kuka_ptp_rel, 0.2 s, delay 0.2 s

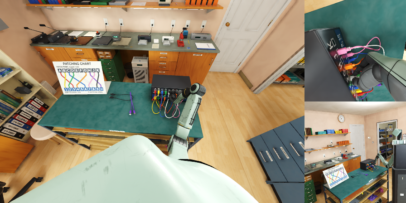R joints -33 28 97 41 -109 145, 487 475 996, -10 96 -26, -21 -27 -94, 0, tips 16 51 147, 21 74 150, 9 54 76, -13 52 67. Torso joints 633. Base. Head 59 52. Camera 68 61 1606, 32 53 -79, 86 -51 0

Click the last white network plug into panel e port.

PTP_REL {A1 0.71, A2 1.90, A3 -3.68, A4 1.41, A5 -1.58, A6 -3.46}
GRIP(0.4)
